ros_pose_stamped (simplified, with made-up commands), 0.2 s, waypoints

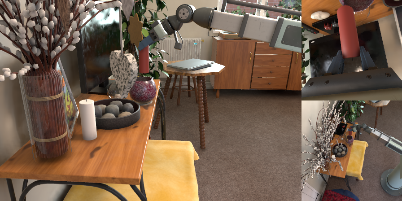R 853 -247 237, 79 -23 -57, 28 96 0, 43. Camera 723 825 377, 9 -94 -34, -100 -9 -1
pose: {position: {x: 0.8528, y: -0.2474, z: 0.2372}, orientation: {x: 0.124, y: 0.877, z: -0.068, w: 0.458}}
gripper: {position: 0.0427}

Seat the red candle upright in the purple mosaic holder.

pose: {position: {x: 0.8543, y: -0.2143, z: 0.2361}, orientation: {x: 0.122, y: 0.877, z: -0.066, w: 0.460}}
gripper: {position: 0.0302}
